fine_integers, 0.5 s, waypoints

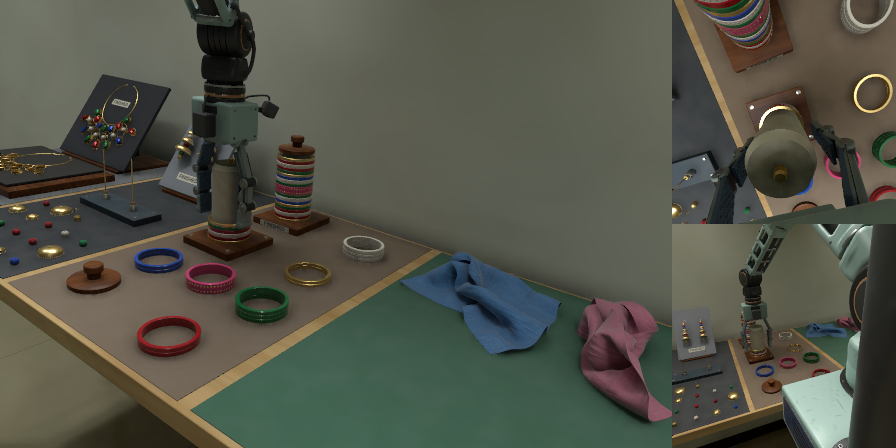R 587 97 66, 0 -1 -100, -4 -100 1, 89. Base. Camera 14 -524 355, 78 53 -34, 59 -80 9
58689,9740,6608,31339,-592,80,8931,0,0,0

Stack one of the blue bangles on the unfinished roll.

47821,10598,5255,31337,-590,63,8930,-8,0,0
